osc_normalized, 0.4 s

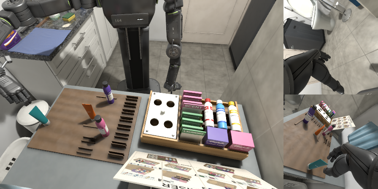R 572 -425 949, 15 -6 -99, 48 88 2, 25, tips 13 20 105, 20 58 106, 5 58 105, -8 34 55, -18 33 50. L 83 318 392, -47 -15 -87, 25 -97 3, 81, tips 13 10 103, 18 -89 104, 3 -90 105, -11 -90 102, -24 -88 86. Base. Camera 953 52 1428, -63 -1 -78, 3 100 -4

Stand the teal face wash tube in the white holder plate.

[0.053, 0.056, -0.113, -0.019, -0.011, 0.126, 0.37, 0.000, 0.000, 0.000, 0.000, 0.000, 0.000, 0.000, 0.000, 0.000, 0.000, 0.000, 0.000, 0.000, 0.000, 0.000, 0.000, 0.000, 0.000, 0.000, 0.000, 0.000, -1.00, 0.000, 0.000, 0.000, 0.000, 0.000, 0.000, 0.000, 0.000, 0.000, 0.000, 0.000, 0.000, 0.000, 0.000, 0.000, 0.000, 0.000, 0.000]
